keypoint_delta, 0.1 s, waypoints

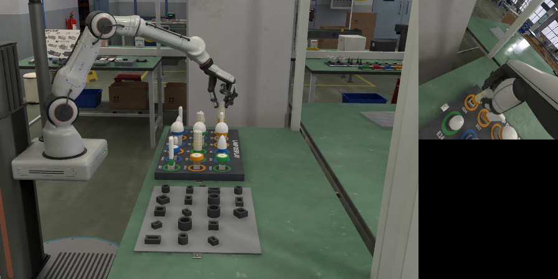R 61 499 1985, 0 100 -1, 95 0 32, 22, tips 21 45 177, 34 86 178, 8 89 178, -14 61 79, -31 59 73. Base. Camera 662, 0 32 95, 100 -1 0

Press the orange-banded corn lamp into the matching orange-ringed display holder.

R499505499515500505487499496t503524493i497488496m500489496r500500500l501500501 B500500500
